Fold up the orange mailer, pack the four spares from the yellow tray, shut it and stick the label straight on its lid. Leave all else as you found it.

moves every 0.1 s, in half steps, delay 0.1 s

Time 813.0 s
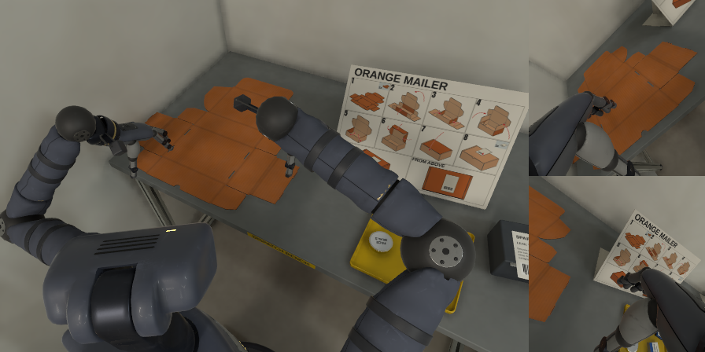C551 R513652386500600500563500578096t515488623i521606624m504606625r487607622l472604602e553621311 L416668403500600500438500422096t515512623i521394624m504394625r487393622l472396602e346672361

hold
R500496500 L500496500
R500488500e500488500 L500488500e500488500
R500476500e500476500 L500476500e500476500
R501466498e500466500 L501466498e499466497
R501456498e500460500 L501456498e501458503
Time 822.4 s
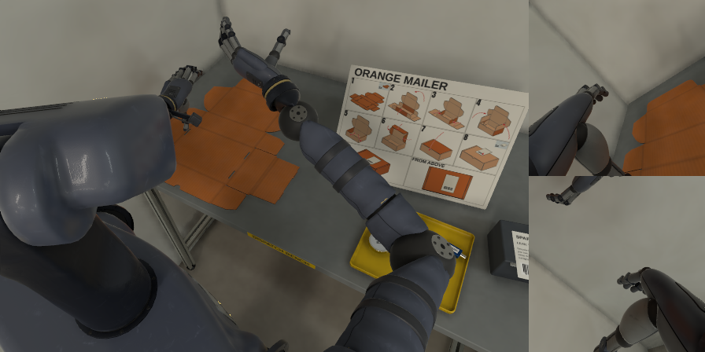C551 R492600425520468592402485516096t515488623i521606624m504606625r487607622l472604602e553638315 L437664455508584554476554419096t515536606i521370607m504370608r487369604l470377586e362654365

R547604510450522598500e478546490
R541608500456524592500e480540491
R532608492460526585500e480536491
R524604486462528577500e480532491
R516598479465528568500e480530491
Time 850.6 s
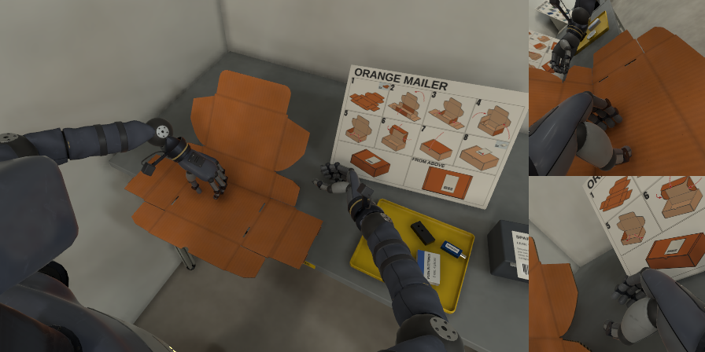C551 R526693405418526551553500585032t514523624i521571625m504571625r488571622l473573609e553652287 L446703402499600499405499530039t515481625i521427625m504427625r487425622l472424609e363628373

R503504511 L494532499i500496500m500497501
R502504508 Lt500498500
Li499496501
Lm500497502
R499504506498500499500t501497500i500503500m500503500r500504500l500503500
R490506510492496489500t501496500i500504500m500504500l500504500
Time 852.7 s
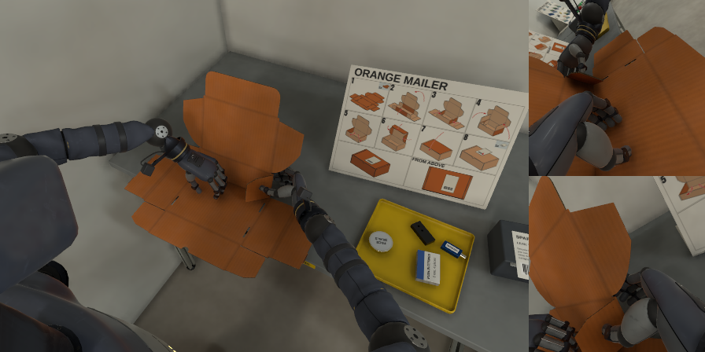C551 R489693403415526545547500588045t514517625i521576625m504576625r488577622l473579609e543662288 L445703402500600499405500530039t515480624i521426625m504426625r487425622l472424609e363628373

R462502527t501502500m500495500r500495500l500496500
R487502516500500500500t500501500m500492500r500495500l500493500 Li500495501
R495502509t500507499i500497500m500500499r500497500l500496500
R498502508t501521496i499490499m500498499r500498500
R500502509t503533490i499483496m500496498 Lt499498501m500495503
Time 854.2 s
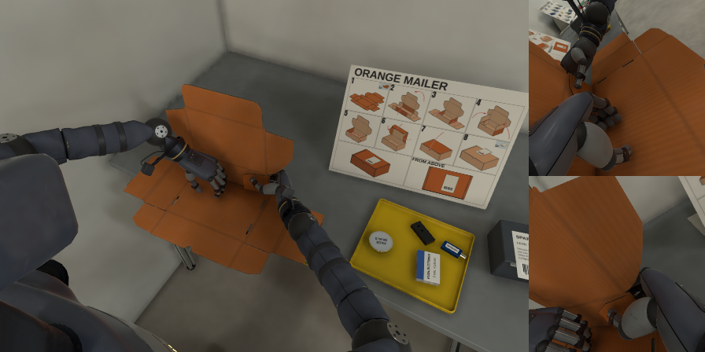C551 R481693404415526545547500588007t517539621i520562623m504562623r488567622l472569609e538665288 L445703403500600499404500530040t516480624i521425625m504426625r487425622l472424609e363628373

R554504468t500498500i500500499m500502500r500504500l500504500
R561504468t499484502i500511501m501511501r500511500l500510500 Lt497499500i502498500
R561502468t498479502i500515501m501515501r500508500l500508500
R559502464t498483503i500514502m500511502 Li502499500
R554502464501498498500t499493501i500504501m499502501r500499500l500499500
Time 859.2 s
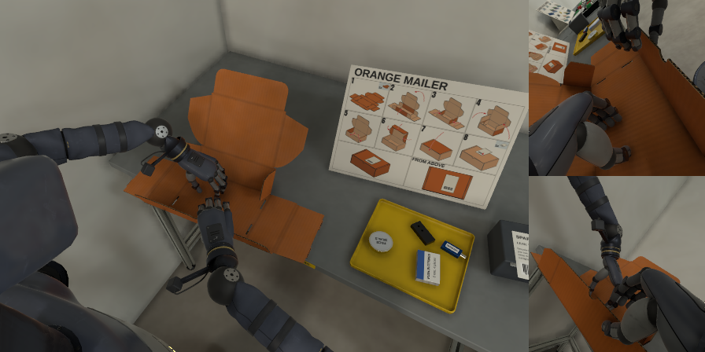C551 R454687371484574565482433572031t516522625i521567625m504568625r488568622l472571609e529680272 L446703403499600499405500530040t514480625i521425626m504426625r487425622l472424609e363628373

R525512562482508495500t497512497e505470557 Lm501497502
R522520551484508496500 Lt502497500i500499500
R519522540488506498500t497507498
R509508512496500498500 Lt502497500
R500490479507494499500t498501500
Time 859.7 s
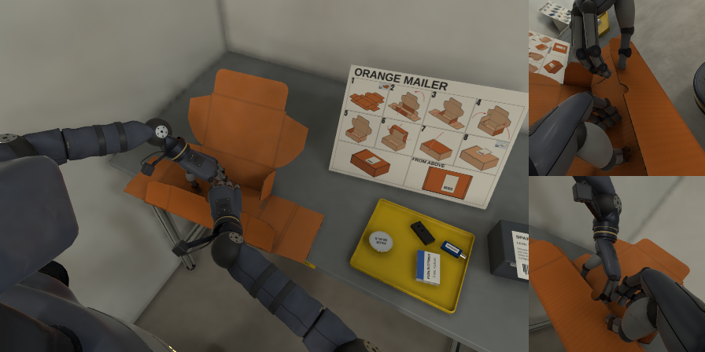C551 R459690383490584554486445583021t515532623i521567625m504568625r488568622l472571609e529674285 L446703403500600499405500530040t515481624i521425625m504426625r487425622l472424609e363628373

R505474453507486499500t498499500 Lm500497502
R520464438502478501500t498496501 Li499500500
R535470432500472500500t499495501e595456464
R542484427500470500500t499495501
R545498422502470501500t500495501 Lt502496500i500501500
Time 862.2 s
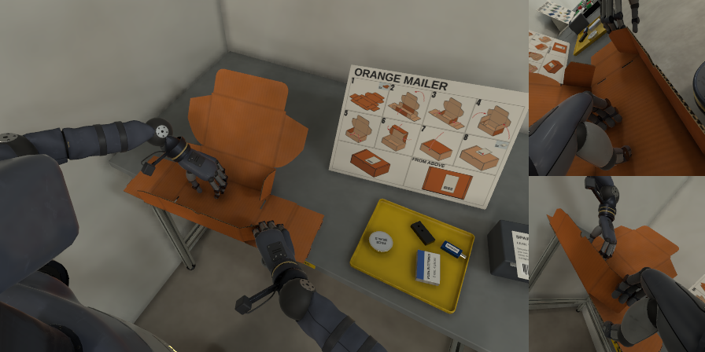C551 R486697355486588545474452584037t515520624i521573625m504573625r488575622l472576609e556665257 L446703403500600499405500530039t516480625i521426626m504427625r487425622l472424609e363628373

R437500527492514498500 Li500502499
R431500526496508498500e442530552 Lm499495501
R431502530
R432502533i501502500 Lt501497500m499495502
R438502530t500504500i501497500m500496500r500496500l500497500 Li500500501
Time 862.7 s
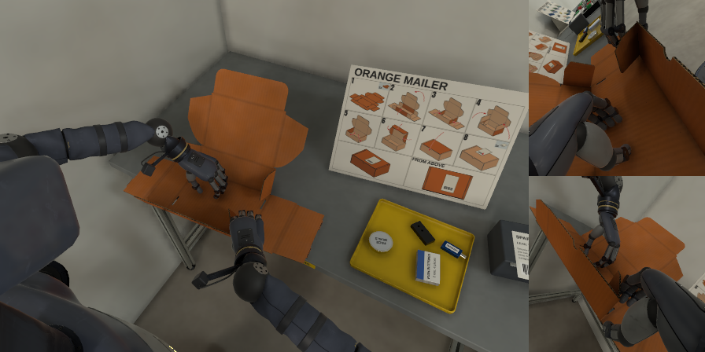C551 R471697363493590542485457589037t515520624i520572625m504573625r488574622l472576609e541674270 L446703403500600499405500530037t516478624i521427625m504426625r487425622l472424609e363628373

R456500517500506500500t501500500r500495500l500496500
R473498503500512500500i500501500m500492500r500491500l500492500 Lt501498500
R483496498500516500500t500505499i500499500m501500500r500496500l500495500 Lt501499500
R486496497499516502500t501516497i500494499m500499499 Li500499500
R491498500t502526493i499487497m500498498
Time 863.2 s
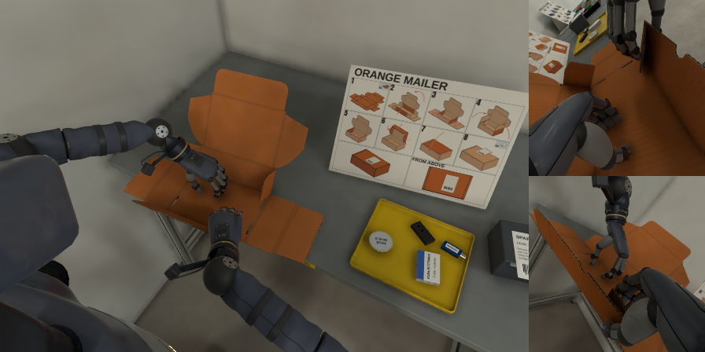C551 R460696365496590543492457590033t515521624i521572625m504567625r488566622l472569610e528679275 L446703403500600499405500530037t515478624i521427625m504426625r487425622l472424609e363628373

R498500504t502525492i499487496m500495498 Lt501500500
R514502512500496500500t500509497i500494498m500498499 Lt501500501
R526504519500490500500t500504499i500494499m500498500r500497500l500497500e535480508 Li500498501m500496503
R533506523498488499500t499500500i500497499m500501500r500499500l500499500 Lt500501501
R538508523498488499500t498498501i500499500m500502501r500501500l500501500
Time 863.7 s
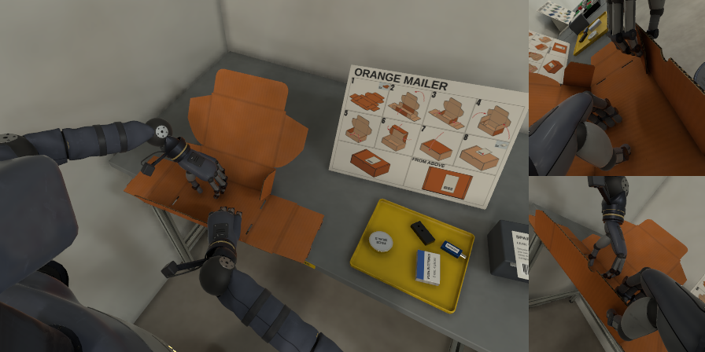C551 R461695366496590543493457590011t519538621i521565624m504565623r488566622l472568610e529679276 L446703403500600499405500530037t515478624i521427625m504426625r487425622l472424609e363628373

R543510517501488498500t496496501i500501500m500504501r500504500l500504500 Lt500502501
R550508509503490499500t496499500i500499500m500501500r500501500l500501500 Lt500503501
R560506494503492499500t496500500i500501500m500501500r500501500l500502500 Li500497500m501496502
R570506481503492499500t495499500i500503500m500503500r500503500l500503500
R573504472504492500500t493487501i500512501m500509501r500511500l500511500 Lt500504501
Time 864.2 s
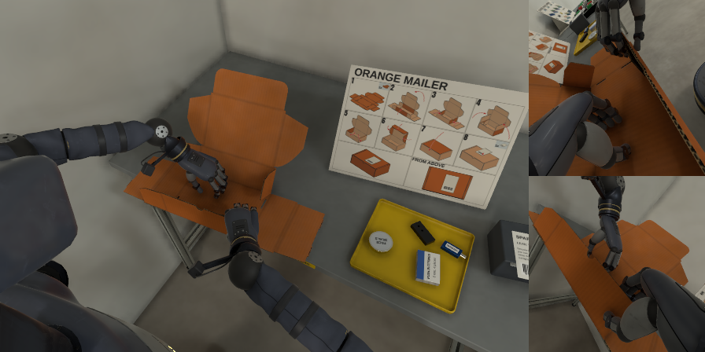C551 R471696367492590543484456588018t521533622i520566624m504567624r488567622l472570610e540674273 L446703403500600499405500530036t516478625i521427626m503426626r487425622l472424609e363628373

R569502470508490502500t493483501i500513501m500509501r500511500e566468438 Lt499505500
R566500468511488504500t498486502i500508501m500507501
R564498467513486505500t500493501 Lt499505500
R564498467513486505500t501497501
R560500469513484505500t501500500i500499500r500499500l501499500 Li501498500
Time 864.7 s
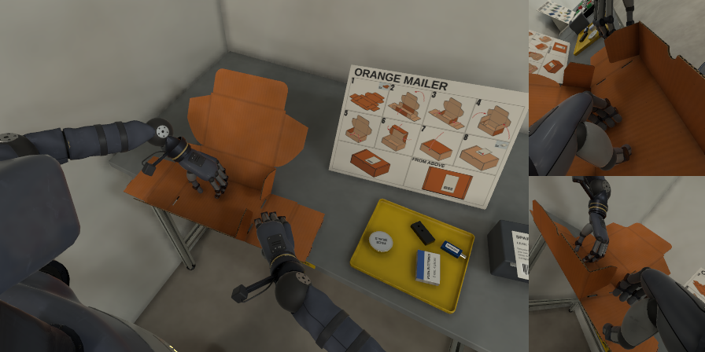C551 R489696358486586550476448582045t514517624i521578625m504577625r488579622l472581610e556666255 L446703403500600499405500530038t516479624i521426625m504427625r487425622l472424609e363628373

R555502478515480506500t501500500 Lt498505500m501494502
R549506486514476508500t501501500r500498500l500498500 Lt498505500
R544506490511474509500t501506500i500498500m500499500 Lt498506501
R543504492511472509500t500502500m500498500r500498500 Li500499501
R543504492513472509500t500505500i500497500r500498500l500499500 Lt499500501i500500501m500499501
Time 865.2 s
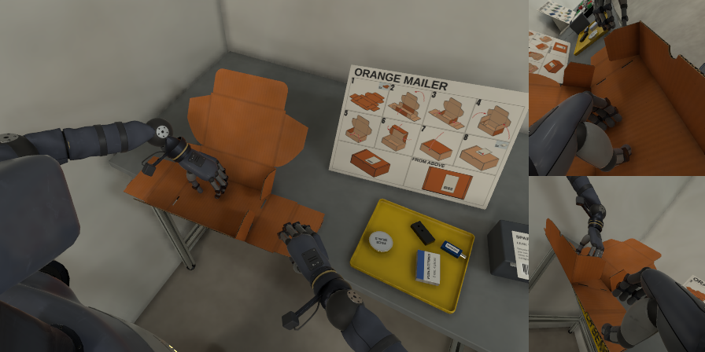C551 R503696351469577556464436568042t515519624i521576625m504577625r488577622l472579610e566654241 L446703403500600499405500530038t516479624i522426625m504427625r487425622l472424609e363628373

R544506490513472509500t499500500m500497500r500497500l500498500 Lt499495500i499503500m500501500
R544506490511474509500t500503500m500499500r500498500 Lt500494499
R541504493512474507500t500499500m500499500 Lt500496500
R524504497507484504500 Lt500497500i500502500
Lt500498500
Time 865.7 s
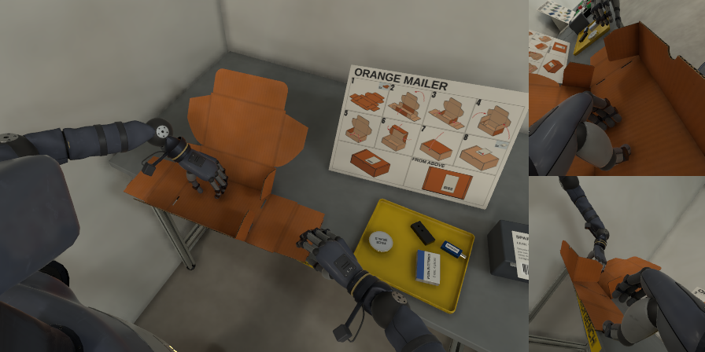C551 R513696348452568556455426551038t515521624i520574625m504574625r488575622l472577610e568651242 L446703403500600499405500530038t515478624i520425625m504427625r487425622l472424609e363628373

Lt500499500
Li501501500
Lt500500501
hold
Lt500499500
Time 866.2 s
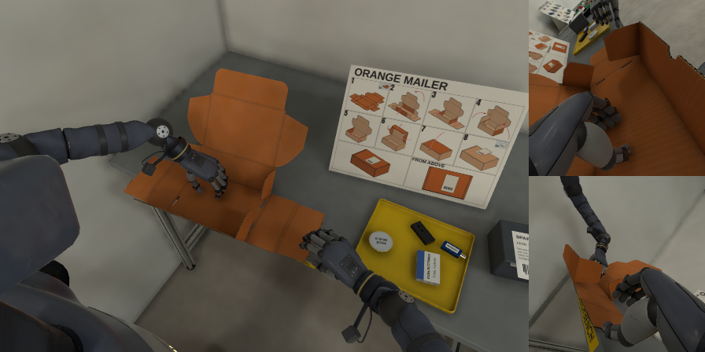C551 R514696348450567555455426549039t515520624i520574625m504574625r488575622l472577610e568651242 L446703403499600499405500530038t515479624i521425625m504427625r487425622l472424609e363628373

R498500504
Lm500500501
hold
Lt500498500i500502500
Lt500497500
R502486505497502501500
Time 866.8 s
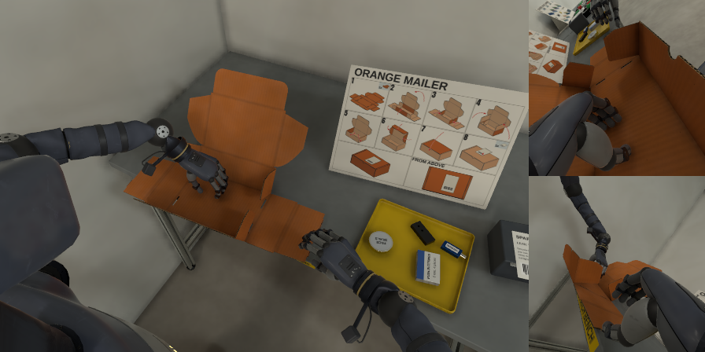C551 R514696348450567555455426549039t515520624i520574625m504574625r488575622l472577610e568651242 L446703403499600499405500530038t515479624i521426625m504427625r487425622l472424609e363628373

R501454510492508498500
R502446517485514494500
R503468524479520493500
R503492527476526494500
R505502528474528493500
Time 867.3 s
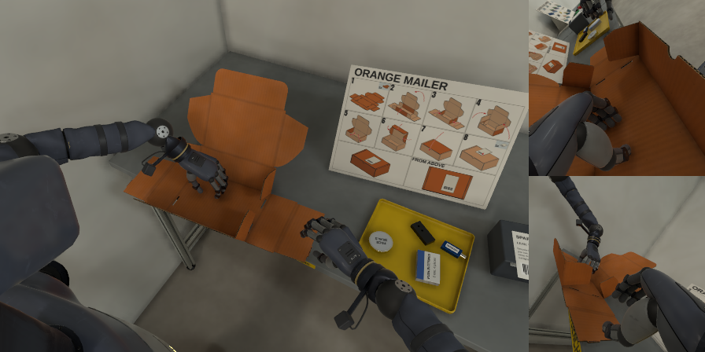C551 R515687351459575552459434563039t515520624i520574625m504574625r488574622l472577610e572643242 L446703403499600499405500530038t515479624i521426625m504427625r487425622l472424609e363628373

R505502528474526493500
R504502530475526491500
R502502529475526491500 Lt500498500
R503504527474526493500
R505504528473526492500e502440567
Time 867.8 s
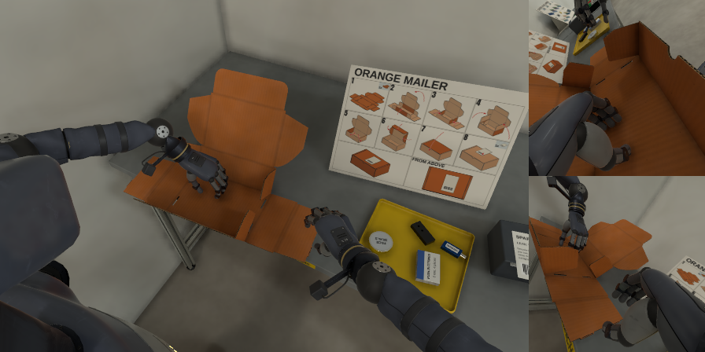C551 R517688356476588541473453584039t515520624i520574625m504574625r488574622l472577610e576631253 L446703403499600499405500530038t515479624i521426625m504427625r487425622l472424609e363628373

R507504529474526490500e495444571
R506502531474526490500e490452568
R504504530474526490500e486454567
R504506534474526493500e476454576
R505508544473526494500e472458576
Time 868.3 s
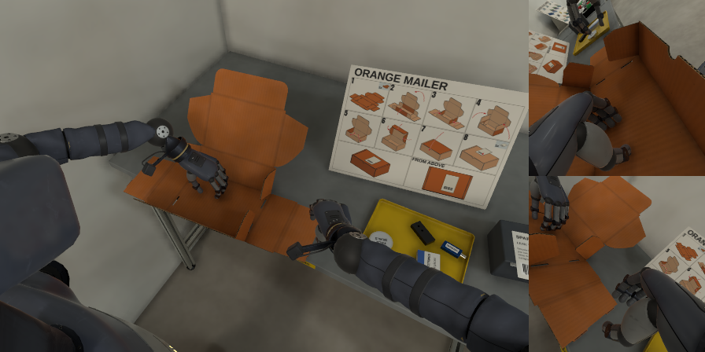C551 R519689362491597523493476597039t515520624i520574625m504574625r488574622l472577610e574617270 L446703403499600499405500530038t515479624i521426625m504427625r487425622l472424609e363628373

R504510555471526498500e462468582
R504514564470524500500e456470583
R504516568471524502500e446474585 Le501508498
R504518571471526502500e442482580 Le501508498
R503528561476522503500e444500568
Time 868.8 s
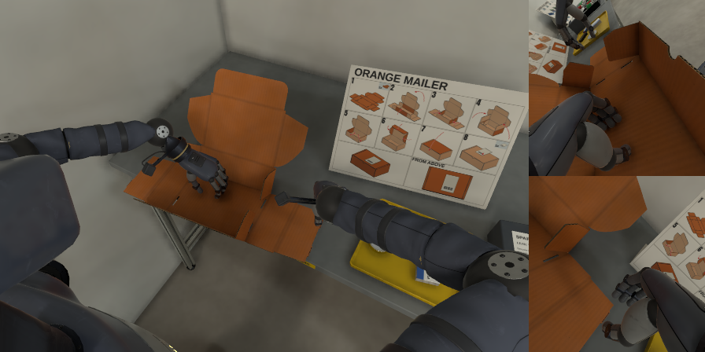C551 R521693376493600499516502599039t515520624i520574625m504574625r488574622l472577610e564608292 L446703403499600499405500530038t515479624i521426625m504427625r487425622l472424609e363628373

R502544542486514501500
R501550523493508501500
R500546509 Lt500497500
R497530501
R495514493
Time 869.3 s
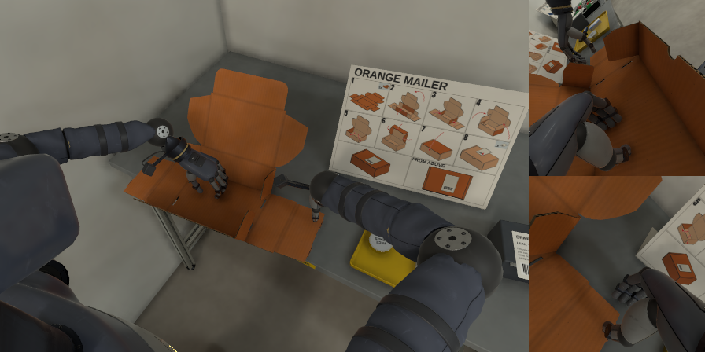C551 R521703383492599490525512596039t515520624i520574625m504574625r488574622l472577610e555613303 L446703403499600499405500530038t515479624i521426625m504427625r487425622l472424609e363628373

R493504484
R490502481
R488502480
R489504483e505490496
R492492489i501498500e504486497
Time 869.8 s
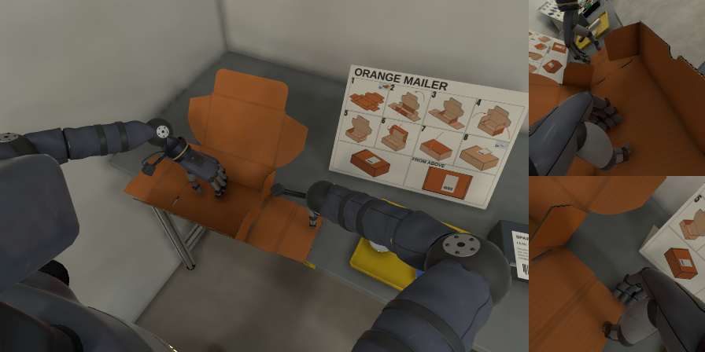C551 R519703378492599491526511596041t515520624i520576626m504576625r488574622l472577610e557614301 L446703402499600499405500530038t515479624i521426625m504427625r487425622l472424609e363628373

R495472497i501497500m500498500 Lt500497500
R496458498504494502500i501496500m500497500
R498454487512484502500 Lt500498500
R499462477520478504500m500494499
R498478471527476506500i500500499m500498499 Li500501500
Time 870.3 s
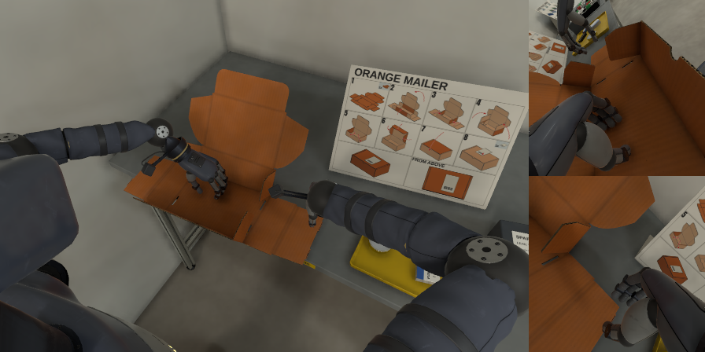C551 R518694374492600496518505598039t515520624i521573626m504574626r488574622l472577610e560609297 L446703402499600499405500531038t515479624i521426625m505427625r487425622l472424609e363628373

R496494470527474506500i500501500
R494500469527474506500m500501500
R497502469527474506500
R497502469528474507500
R497502469529474505500m500501500 Lt500497500
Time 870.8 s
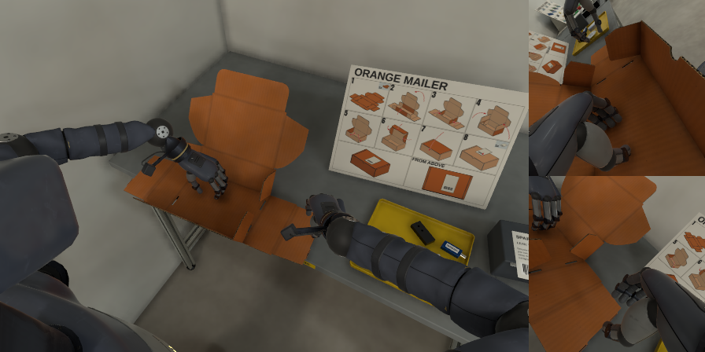C551 R517691366486597519495480598039t515520624i521574626m504573625r488574622l472577610e571615279 L446703402499600499405500531038t515479624i521426625m505427625r487425622l472424609e363628373

R496502470528474504500
R496504470527474506500
R496504470528474507500
R499504470528474507500
R499502470527474506500
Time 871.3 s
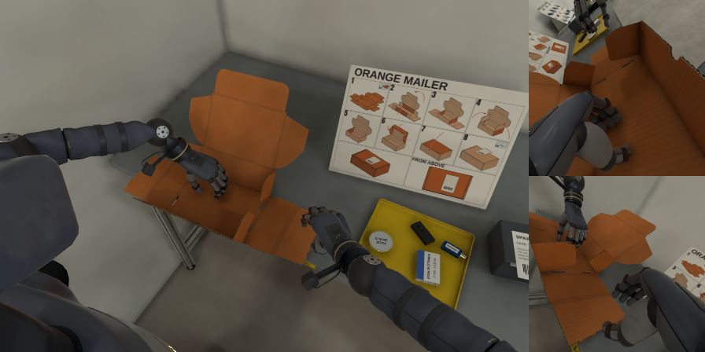C551 R515691357475588539474455585039t515520624i521574626m504574625r488574622l472577610e575629259 L446703402499600499405500531038t515479624i521426625m505427625r487425622l472424609e363628373

R498504471527474506500
R498504471527474506500
R499504472527474506500
R499504472528474507500
R498504478522480505500
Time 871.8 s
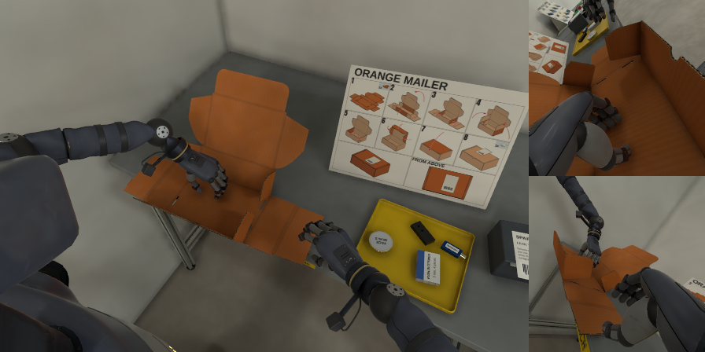C551 R514690348460575552458434563039t515520624i521574626m504574625r488574622l472577610e572644241 L446703402499600499405500531038t515479624i521426625m505427625r487425622l472424609e363628373

hold
R500502504502498501500
hold
R499502506
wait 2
R498502508
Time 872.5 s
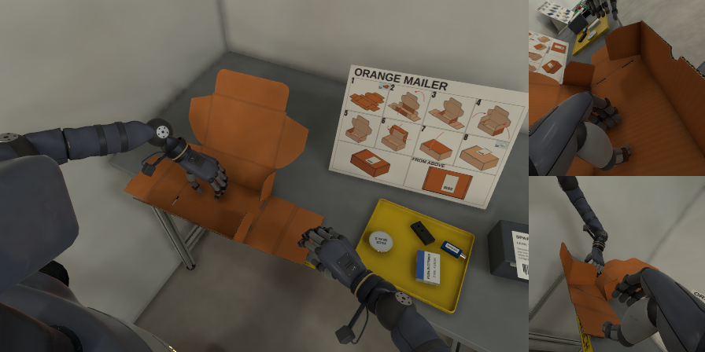C551 R513690346455570555455429554039t515520624i521574626m504574625r488574622l472577610e569648238 L446703402499600499405500531038t515479624i521426625m505427625r487425622l472424609e363628373

hold
hold
hold
R495536509504494505500
R491566511508488507500
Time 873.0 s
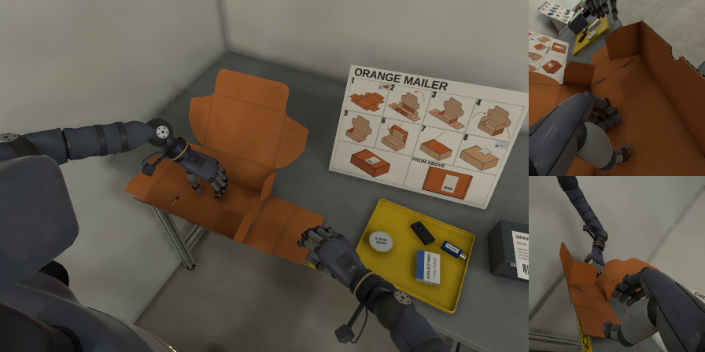C551 R513691346455570555455429554039t515520624i521574626m504574625r488574622l472577610e569648238 L446703402499600499405500531038t515479624i521426625m505427625r487425622l472424609e363628373

R491572511507488508500
R491554511506490506500
R481530514
R469512519502498501500
R465502522
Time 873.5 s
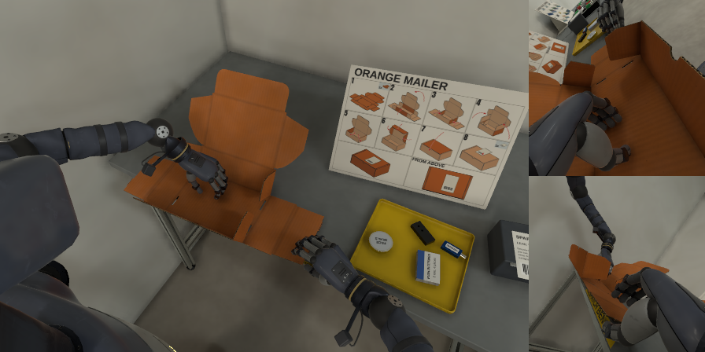C551 R509703348447564555455423546039t515520624i521574626m504574625r488574622l472577610e563659243 L446703402499600499405500531038t515479624i521426625m505427625r487425622l472424609e363628373

R466500520
R480482516
R492462514496500498500
R497442521494496494500
R492430532491490491500
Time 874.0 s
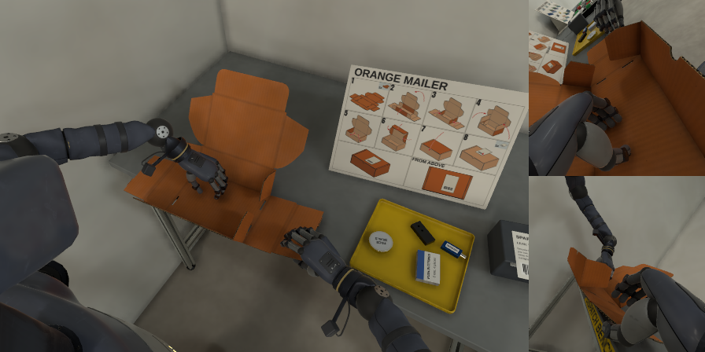C551 R503698352447565554454424546040t515519624i521574626m504574625r488574622l472577610e562659247 L446703402499600499405500531038t515479624i521426625m505427625r487425622l472424609e363628373

R481426540488484489500
R469426540487480486500t499501500
R460430540487478486500
R454436538488480484500
R446444541490482485500t499503500
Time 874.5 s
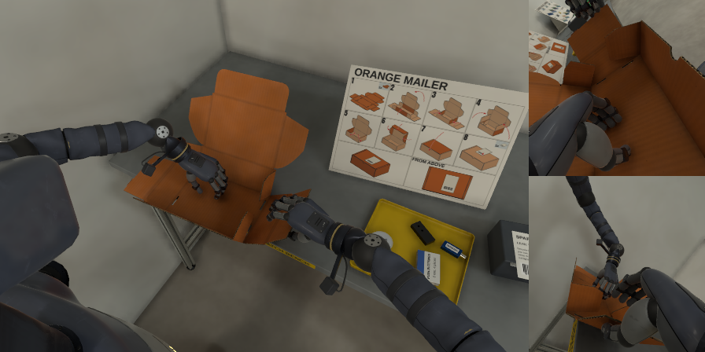C551 R496679360448576539439435545041t515518624i521574626m504574625r488574622l472577610e571640263 L446703402499600499405500531038t515479624i521426625m505427625r487425622l472424609e363628373

R440450542492484486500
R433462543492486486500t499503500
R430472544492486486500t499503500
R434480541492488489500
R446486536494490490500t500503500
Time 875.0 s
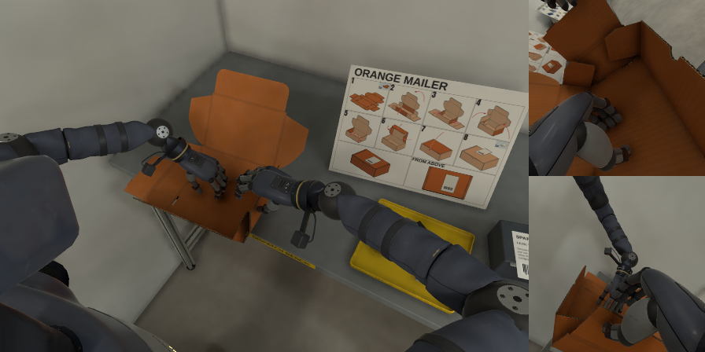C551 R480668369453585526425447539040t515519625i521574626m504574625r488574622l472577610e566620287 L446703402499600499405500531038t515479624i521426625m505427625r487425622l472424609e363628373

R470494522
R495500509t500502499
R528512490502504505500
R556520476504508509500
R576530466504514509500t501500500
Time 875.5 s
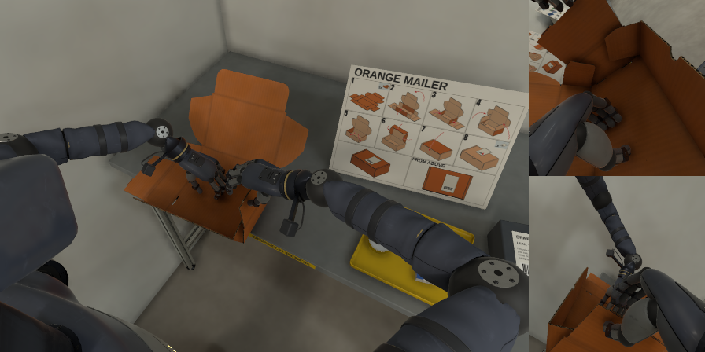C551 R480668369454585525425447539038t514521624i521574626m504574625r488574622l472577610e565618289 L446703402499600499405500531038t515479624i521426625m505427625r487425622l472424609e363628373

R582538463504518509500 Li500502500m499500500
R583544461506518510500
R581544460505516512500t500499500
R581528456507510513500
R582510451508502514500t500503500i500496500m500496500r500496500l500497500
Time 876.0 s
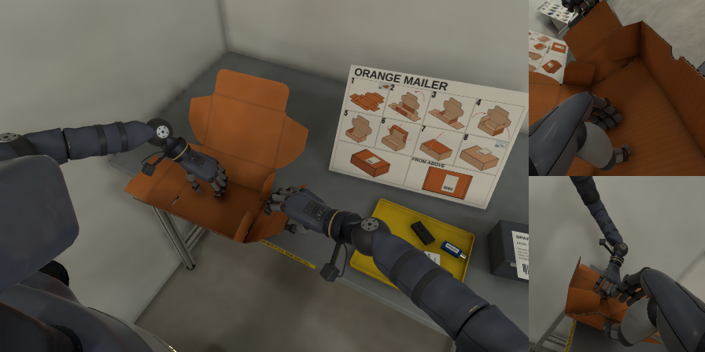C551 R499677359451579536436439546038t515521624i521574626m504574625r488574622l472577610e573630269 L446703402499600499405500530037t515479624i521426625m504428624r487425622l472424609e363628373

R574510456508502514500t500506499i499496499m500499500l501496500 Lt500497500
R563520469508504511500t500502500i500496500m500498500l501498500
R552528481506504510500t500503500i500495500m500495500r500496500l500496500
R541528488504504509500t500502501m500495500l500496500
R523520495503502506500m500496500r500497500
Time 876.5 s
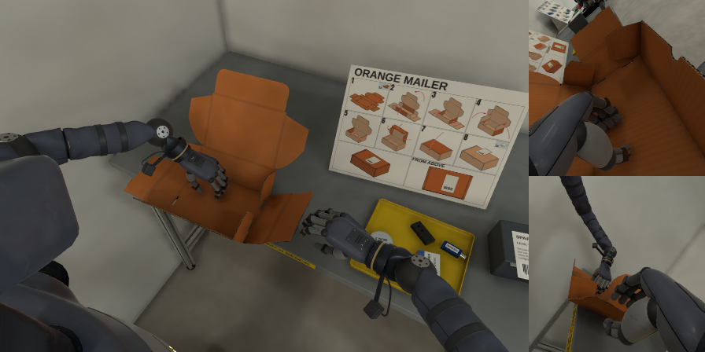C551 R516680349444571543444429543029t515524624i521568625m504569625r488569622l472572610e574637249 L446703402499600498405500530037t515479624i521426625m504428624r487425622l472424609e363628373

Rt500504499i500497499m500499500
R501502507t501512497i500493498m500497499
R499502506498500499500t500501500i500501500m500499500
R499502513501500498500
R505496549509500500500i500504501
